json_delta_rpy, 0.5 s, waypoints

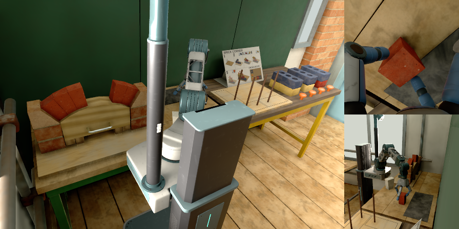R 524 -401 86, 0 0 -100, 100 -4 0, 61, tips 0 -42 156, 122 0 140, 0 39 156, -123 0 139. Base. Camera -562 424 783, 71 -45 -55, -50 -86 7

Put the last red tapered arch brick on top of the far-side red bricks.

{"arm": {"position": {"x": 0.3, "y": -0.1, "z": -7.5}, "rotation": {"roll": -0.1, "pitch": -0.1, "yaw": 0.0}, "grip": 0.43, "thumb": {"thumb_x": 0.0, "thumb_y": 0.0, "thumb_z": 1.0}, "index": {"index_x": 2.0, "index_y": 0.0, "index_z": -2.0}, "middle": {"middle_x": 0.0, "middle_y": 2.6, "middle_z": 1.6}, "ring": {"ring_x": -1.0, "ring_y": 0.0, "ring_z": -1.0}}}
